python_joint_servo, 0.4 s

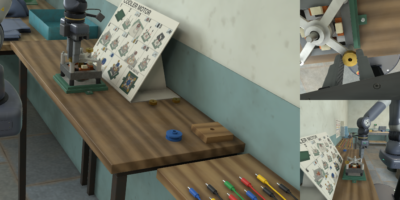R joints -30 30 102 0 49 20, 394 197 937, 0 0 -100, 18 -98 0, 25. Torso joints 518. Camera -128 -1303 1442, 45 81 -37, 89 -44 10
arm.servo_j([-0.532, 0.516, 1.775, -0.002, 0.849, 0.350])
arm.gripper.move(0.025)
torso.move(0.518)

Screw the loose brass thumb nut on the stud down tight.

arm.servo_j([-0.531, 0.514, 1.777, 0.003, 0.849, 1.211])
arm.gripper.move(0.000)
